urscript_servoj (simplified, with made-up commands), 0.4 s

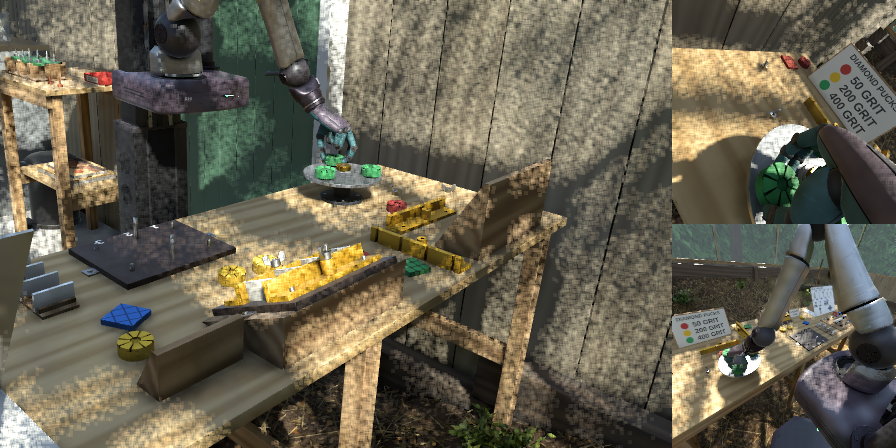R joints -8 45 32 127 34 -31 -44, 393 255 91, 0 0 -100, 84 54 0, 41, tips 15 18 124, 24 73 125, 6 74 125, -10 43 56, -22 43 50. Torso joints 753. Base. Camera 1491 -846 501, -65 67 -36, 70 72 7
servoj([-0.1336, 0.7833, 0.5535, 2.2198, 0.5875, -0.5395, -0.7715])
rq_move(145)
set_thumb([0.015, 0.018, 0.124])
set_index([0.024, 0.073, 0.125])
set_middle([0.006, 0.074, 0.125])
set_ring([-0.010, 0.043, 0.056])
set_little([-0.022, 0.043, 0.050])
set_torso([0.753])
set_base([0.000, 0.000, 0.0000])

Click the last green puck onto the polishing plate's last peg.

servoj([-0.1337, 0.8643, 0.5459, 2.2002, 0.5350, -0.5907, -0.7546])
rq_move(184)
set_thumb([0.019, 0.060, 0.108])
set_index([0.021, 0.050, 0.119])
set_middle([0.006, 0.054, 0.118])
set_ring([-0.011, 0.042, 0.056])
set_base([0.000, 0.000, -0.0003])
